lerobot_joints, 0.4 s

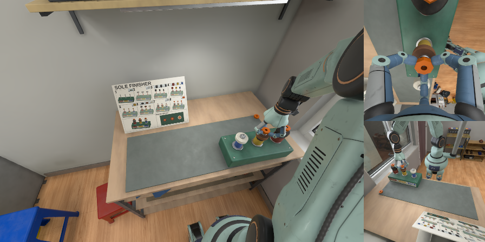R joints 38 19 110 7 46 165, 349 -273 989, 0 1 -100, -89 46 0, 30, tips 0 -24 131, 20 11 132, -19 11 132. Torso joints 286. Base. Camera 47 194 1534, 63 -13 -76, -21 -98 0
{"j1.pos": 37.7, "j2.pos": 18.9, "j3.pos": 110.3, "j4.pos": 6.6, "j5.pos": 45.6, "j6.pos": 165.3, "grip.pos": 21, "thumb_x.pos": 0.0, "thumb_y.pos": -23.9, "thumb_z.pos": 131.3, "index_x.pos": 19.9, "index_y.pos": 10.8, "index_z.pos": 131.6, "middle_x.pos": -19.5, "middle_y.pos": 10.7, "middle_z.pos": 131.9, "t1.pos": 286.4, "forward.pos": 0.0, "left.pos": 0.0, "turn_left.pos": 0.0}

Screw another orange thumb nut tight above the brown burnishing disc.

{"j1.pos": 37.8, "j2.pos": 18.9, "j3.pos": 110.6, "j4.pos": 6.7, "j5.pos": 45.1, "j6.pos": 166.3, "grip.pos": 30, "thumb_x.pos": 0.0, "thumb_y.pos": -31.3, "thumb_z.pos": 132.3, "index_x.pos": 25.8, "index_y.pos": 14.5, "index_z.pos": 131.6, "middle_x.pos": -26.7, "middle_y.pos": 14.2, "middle_z.pos": 131.9, "t1.pos": 286.4, "forward.pos": 0.0, "left.pos": 0.0, "turn_left.pos": 0.0}
